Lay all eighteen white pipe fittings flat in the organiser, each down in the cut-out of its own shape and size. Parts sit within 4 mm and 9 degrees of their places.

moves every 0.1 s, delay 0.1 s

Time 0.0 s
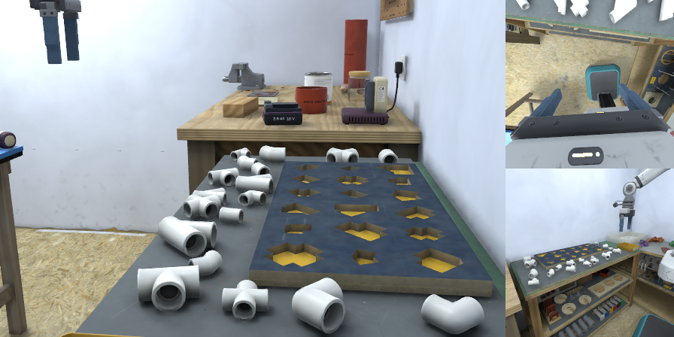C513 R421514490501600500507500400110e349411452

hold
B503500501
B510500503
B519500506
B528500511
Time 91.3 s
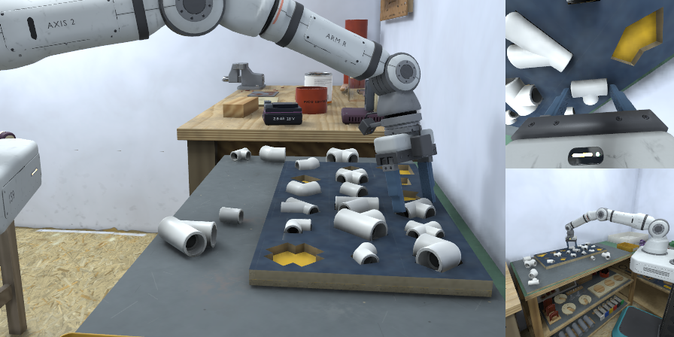C513 R574578482516596479579500561075e478492475

hold
R500492500
R499479500
R488475500501499500467
R468481501502498502500
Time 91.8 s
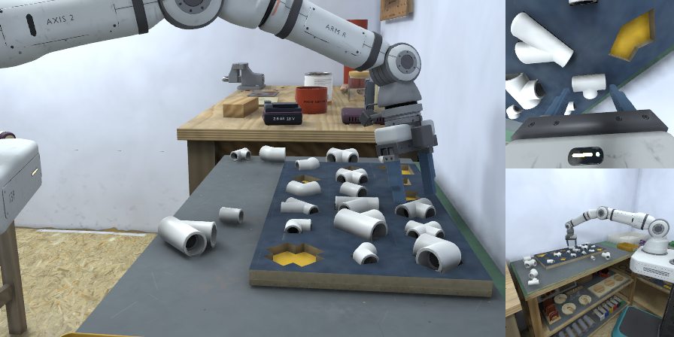C513 R573572482517596480579499561075e478489474

R452488503504495504500
R444494505508490507500
R440499506511487511500
R439500505512486514500
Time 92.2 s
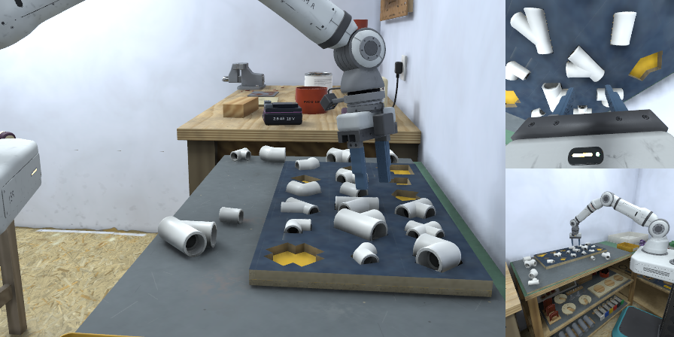C513 R552568484511599490572499570053e470465473

R439500505511485515500
R439499505511485515500
R438499505510485516500
R438499505509484516500
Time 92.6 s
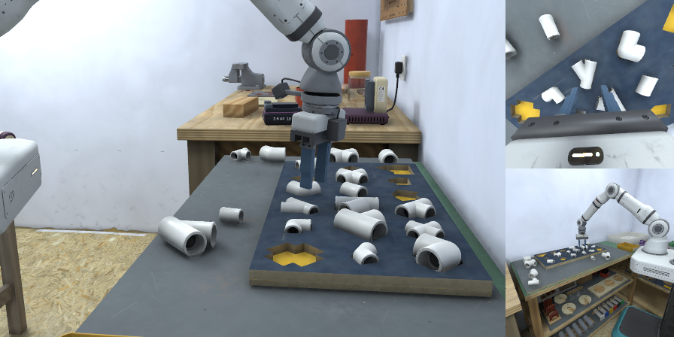C513 R525568486490599506555500584042e462452469

R439499505508485515500
R442499504506488514500
R451503502504491511500
R464509502502495506500
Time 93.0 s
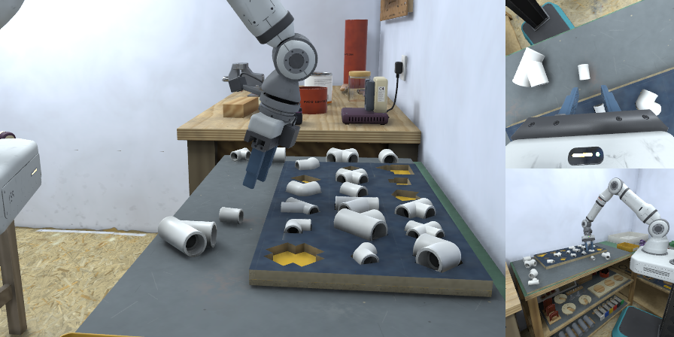C513 R500568488469594512537501593042e457446468

R478511501501498503500
R491506501
hold
R500500500
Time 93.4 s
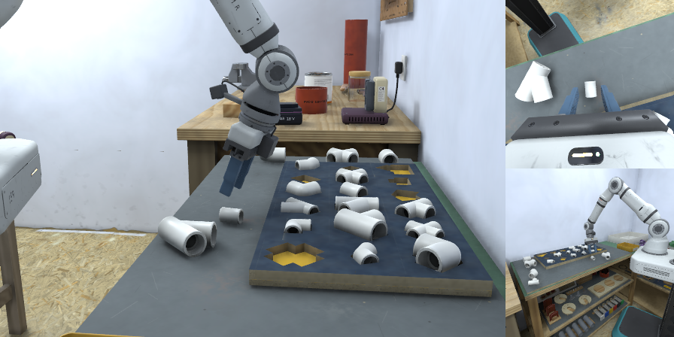C513 R492572488465593512534501594042e456445469

hold
R500507500
R500521500
R500530500
R500527500
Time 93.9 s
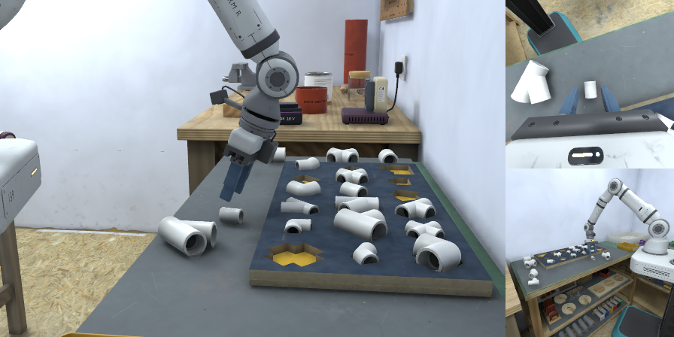C513 R492576488465593512534501594042e458448469

R499518500500500500460
R499508500500500499460
R500501500500500499460
hold
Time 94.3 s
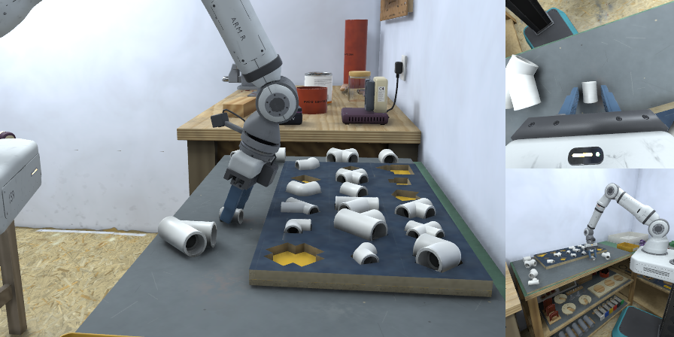C513 R492584488465593512534501594041e462453470

R500500500500500500468
R500500500
R500492500
R500477500
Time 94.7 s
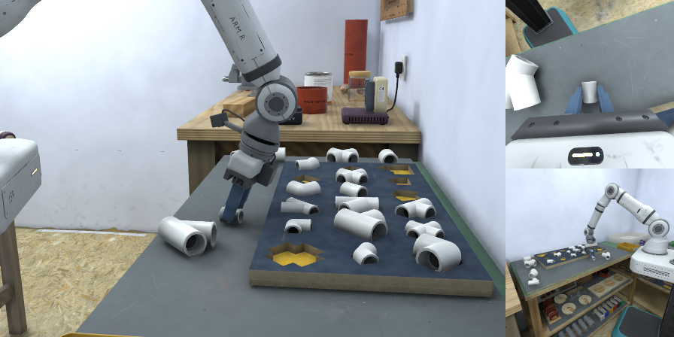C513 R492584488465593512534500594027e462453470

R503464504500501500500
R511457514500504500500
R522464527500512501500
R531481539500523501500
